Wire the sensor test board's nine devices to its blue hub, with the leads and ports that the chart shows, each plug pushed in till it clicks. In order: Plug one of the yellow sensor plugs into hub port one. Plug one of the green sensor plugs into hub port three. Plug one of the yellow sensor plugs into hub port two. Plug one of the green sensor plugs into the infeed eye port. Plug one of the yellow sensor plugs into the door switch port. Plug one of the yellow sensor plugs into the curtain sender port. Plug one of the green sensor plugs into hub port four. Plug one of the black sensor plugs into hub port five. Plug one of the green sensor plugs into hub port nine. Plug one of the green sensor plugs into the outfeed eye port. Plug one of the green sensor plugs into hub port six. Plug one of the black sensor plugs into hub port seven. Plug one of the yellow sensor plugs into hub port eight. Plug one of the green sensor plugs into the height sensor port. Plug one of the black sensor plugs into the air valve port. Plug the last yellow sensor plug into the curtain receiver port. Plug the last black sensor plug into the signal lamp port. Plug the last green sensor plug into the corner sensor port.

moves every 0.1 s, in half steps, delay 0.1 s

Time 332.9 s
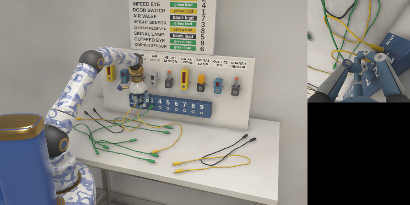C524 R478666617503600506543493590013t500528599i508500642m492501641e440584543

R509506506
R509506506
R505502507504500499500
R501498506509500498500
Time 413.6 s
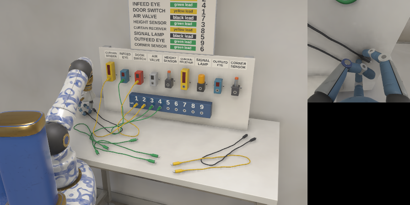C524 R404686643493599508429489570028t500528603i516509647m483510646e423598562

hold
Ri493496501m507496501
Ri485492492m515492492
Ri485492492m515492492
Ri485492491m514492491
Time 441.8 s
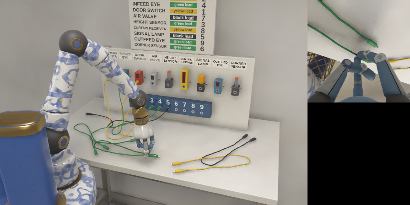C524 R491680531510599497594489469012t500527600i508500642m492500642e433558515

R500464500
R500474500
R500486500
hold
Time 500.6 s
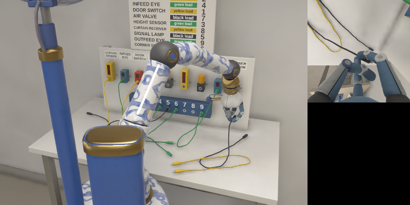C524 R583654555514597518557477579012t500528599i508500641m493500641e510566501

R389450516
R390466532498496502500
R391488551498496502500
R396504566498496502500
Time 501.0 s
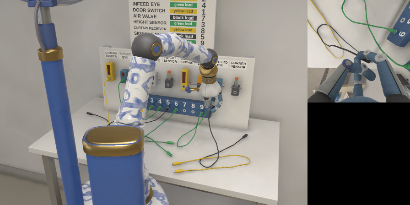C524 R558643559513597518553478582012t500528599i508500641m493500641e496558492

R402520577498494502500
R407528582498490502500
R411536585498484502500
R417542584497482504500
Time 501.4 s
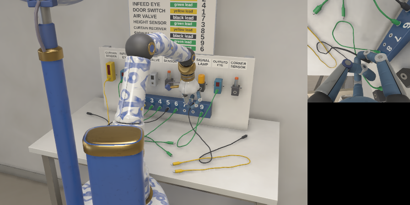C524 R538647575511598517549480585012t500528599i508500641m493500641e491558497

R426546582499482504500
R438546578500482502500
R457540565500484500500
R476534552500490500500
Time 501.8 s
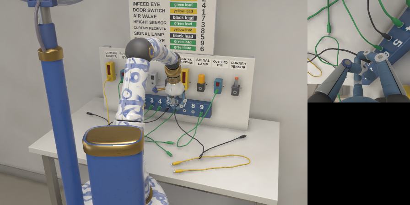C524 R523657592507598516537482591012t500528599i508500641m493500641e489565510

R492526533
R501516518502498500500
R504506509
hold
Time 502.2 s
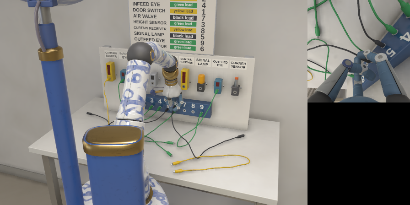C524 R521661599507598516534483592012t500528599i508500641m493500641e490570517

hold
hold
hold
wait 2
R509498496498500502500
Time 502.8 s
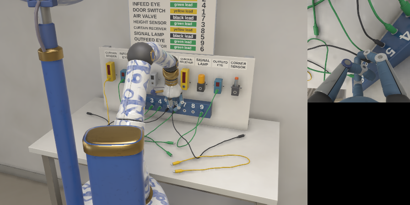C524 R521661599507598517534482592012t500528599i508500641m493500641e490570517

R522496492496500501500
R539494489493500503500
R550492483491500504500
R554492482491498504500
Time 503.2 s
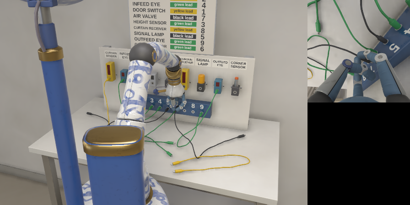C524 R526661597506599514534485593012t500528599i508500641m493500641e492571518

R554492482491498504500
R543494486491500502500
R530496489494500501500
R513498494
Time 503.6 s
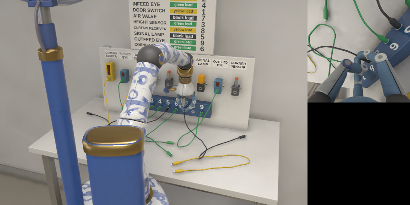C524 R536659593502600508534492594012t500528599i508500641m493500641e498574519

hold
R500500500
hold
hold
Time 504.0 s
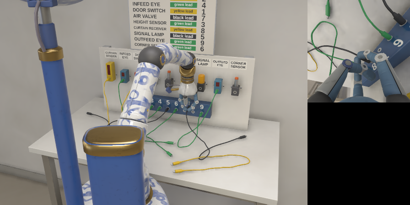C524 R538659593502600507534493594012t500528599i508500641m493500641e499575519

hold
hold
R495506505
R488512510
R481520515500502500500
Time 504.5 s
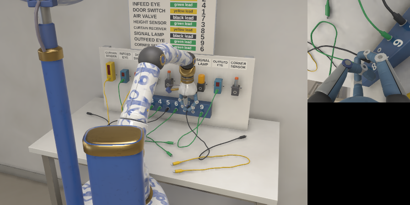C524 R538659593502600507534493594012t500528599i508500641m493500641e499575520

R479524516
R478524518
R479522516
R484518511
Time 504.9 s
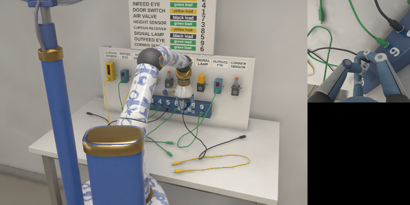C524 R534664597503600506535493594012t500528599i508500641m493500641e498577522

R488512510500502502500
R497508507
R503508507
R507508505
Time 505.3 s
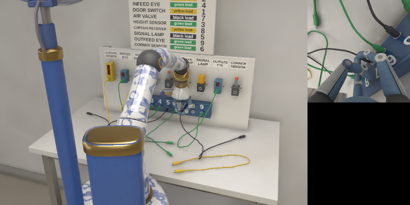C524 R531667599502600506536494593012t500528599i508500641m493500641e497579525

R507506505502500498500
R505500507505500497500
R503496507509500496500
R501494506515500495500
